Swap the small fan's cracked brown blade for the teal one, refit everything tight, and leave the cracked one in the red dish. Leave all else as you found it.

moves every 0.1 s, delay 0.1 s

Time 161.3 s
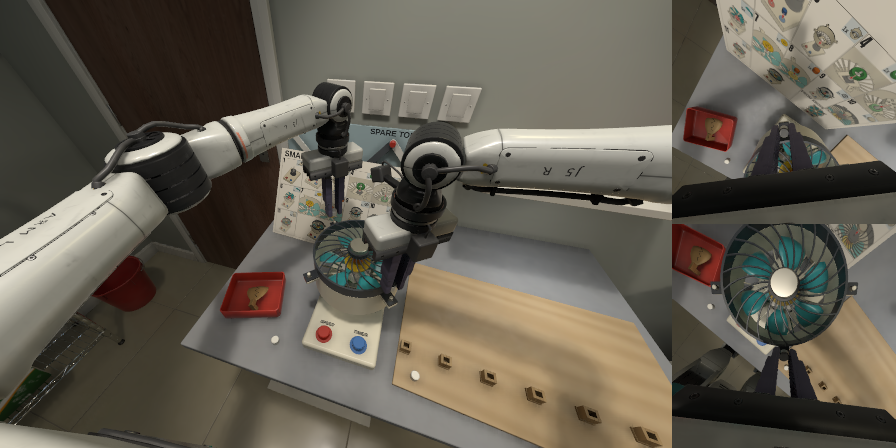C542 R526597311499600500595501532016e594521280 L497597367500600501589499545017e445536313 E510542

R502510496 L502510497
R501514496 L503514497
R501516497 L502517498
R501517499 L500516499
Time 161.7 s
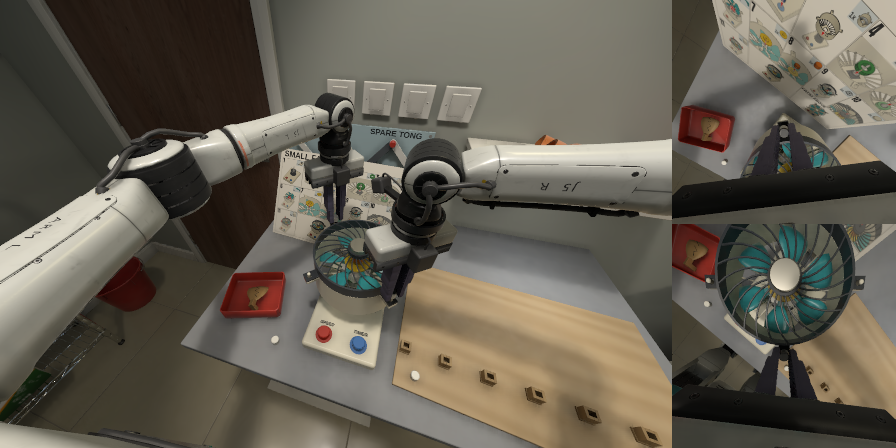C542 R526602309500600500595501532016e595522280 L498602366500600500589499545017e444538313 E510542

R500515500 L500516500
R500513500 L500519500499500500500
R500515500 L501515500
R500516500499500500500 L501516500
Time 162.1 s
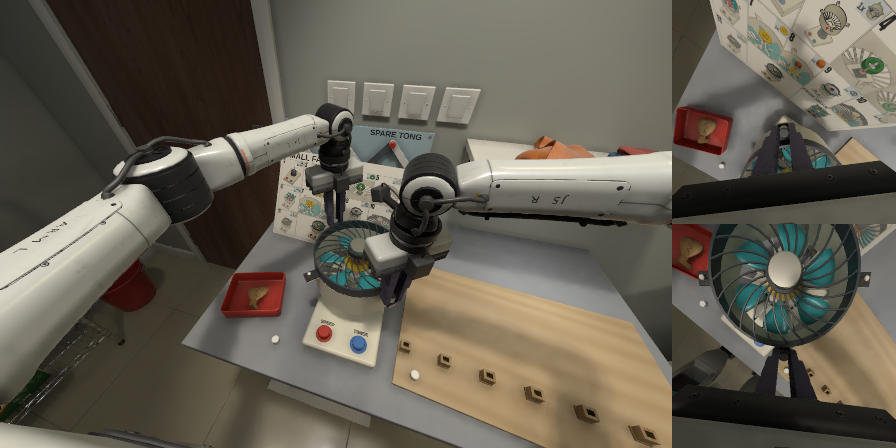C542 R527605310500600501595500532017e595525282 L498605367500600501589499545017e444541314 E510542

L501517500
hold
R500515500
hold
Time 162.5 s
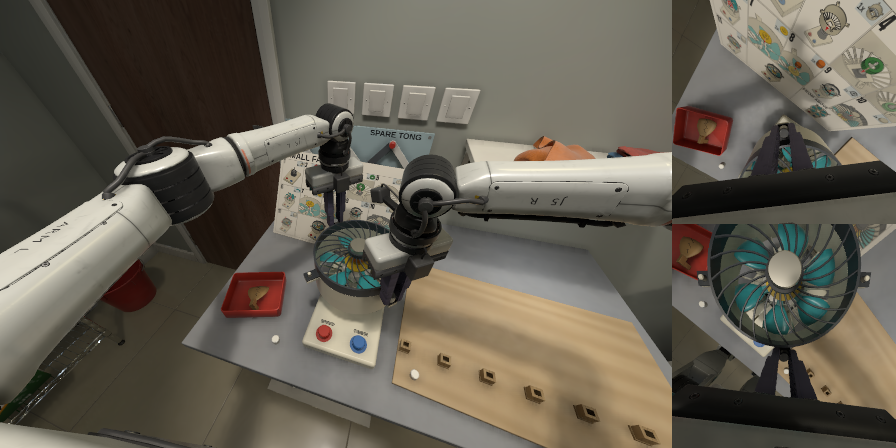C542 R527605310500600502595499532017e595525282 L498605367500600502589499545017e444541314 E510542

R500514500 L500515500
R500507500 L500509500
R500501500 L501502500
R500498500 L501499500
